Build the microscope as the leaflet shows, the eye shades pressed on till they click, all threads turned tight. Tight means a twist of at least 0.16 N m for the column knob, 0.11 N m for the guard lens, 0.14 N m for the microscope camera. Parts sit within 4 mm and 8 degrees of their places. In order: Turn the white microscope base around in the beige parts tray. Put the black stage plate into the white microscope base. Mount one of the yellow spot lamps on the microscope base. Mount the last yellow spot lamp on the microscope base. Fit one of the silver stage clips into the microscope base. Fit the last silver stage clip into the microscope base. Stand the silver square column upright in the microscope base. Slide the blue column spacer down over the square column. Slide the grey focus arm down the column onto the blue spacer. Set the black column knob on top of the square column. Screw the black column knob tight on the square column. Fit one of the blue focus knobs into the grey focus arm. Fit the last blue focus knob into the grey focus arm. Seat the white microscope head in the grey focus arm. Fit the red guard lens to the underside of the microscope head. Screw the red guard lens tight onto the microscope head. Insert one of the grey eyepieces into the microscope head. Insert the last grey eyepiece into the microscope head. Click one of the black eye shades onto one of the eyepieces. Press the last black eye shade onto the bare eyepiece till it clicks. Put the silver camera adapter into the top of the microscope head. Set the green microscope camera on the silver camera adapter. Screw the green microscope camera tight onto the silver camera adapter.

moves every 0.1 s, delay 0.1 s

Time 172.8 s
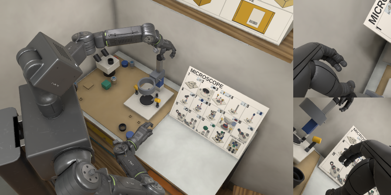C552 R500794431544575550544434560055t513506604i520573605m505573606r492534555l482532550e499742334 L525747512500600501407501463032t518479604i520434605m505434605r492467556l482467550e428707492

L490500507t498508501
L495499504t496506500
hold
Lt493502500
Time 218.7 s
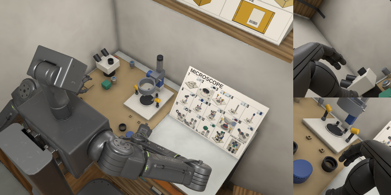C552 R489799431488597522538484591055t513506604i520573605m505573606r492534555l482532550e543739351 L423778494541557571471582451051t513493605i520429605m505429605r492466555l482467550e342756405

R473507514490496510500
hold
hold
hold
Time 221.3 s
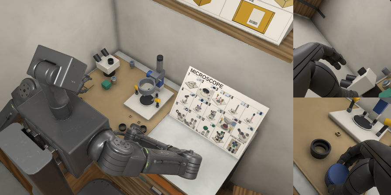C552 R478810436476597509534500594034t513515604i520562605m505562605r492534554l482532550e537745364 L423778495541557571471582451051t513493605i520429605m505429605r492466555l482467550e342756405

Rt502530490i499485496m500485495l501500498
Rt502529491m500484495r500500498
R500498499r500500498l500500498
R500494499r500500498l500500498
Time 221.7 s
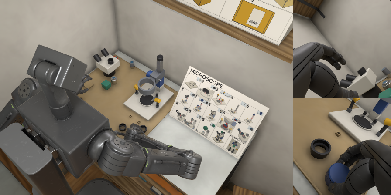C552 R478810436476597509534500594032t514517604i521561605m505562605r492534552l483532547e537745364 L423778495541557571471582451051t513493605i520429605m505429605r492466555l482467550e342756405

R500488500e505493503
R500481500r499500498l500500498e506490504
R500478499e506489504
R500483499
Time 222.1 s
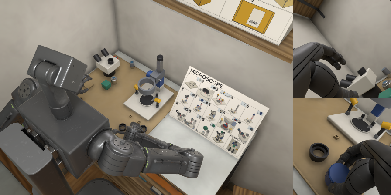C552 R478806436476597509535500594032t514517604i521561605m505562605r492534550l482533545e538744365 L423778495541557571471582451051t513493605i520429605m505429605r492466555l482467550e342756405

R499491499r500501498l500501499
hold
hold
R500499499
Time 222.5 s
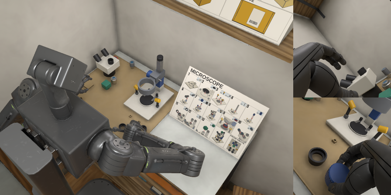C552 R478803436476597509534500594032t514517604i521561605m505562605r492535548l482533544e540742365 L423778495541557571471582451051t513493605i520429605m505429605r492466555l482467550e342756405

R502498501500501501500
R513490510497507507500
R526481520494514514500
R537473529492520521500
R540469531491525525500e514473499
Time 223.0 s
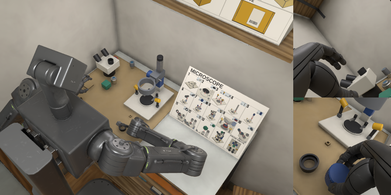C552 R483799440467594507543508590032t514517604i521561605m505562605r492535548l482534544e541739365 L423778495541557571471582451051t513493605i520429605m505429605r492466555l482467550e342756405

R539468530492527528500e512475498
R536469528493528529500
R533471526494528529500
R530474524495528529500
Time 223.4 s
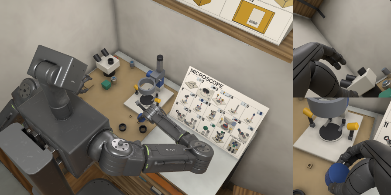C552 R496788451441580514562533571032t514517604i521561605m505562605r492535548l482534544e545731364 L423778495541557571471582451051t513493605i520429605m505429605r492466555l482467550e342756405

R528476524496528529500
R527478524496528529500
R526480525497528530500
R525483525497528530500
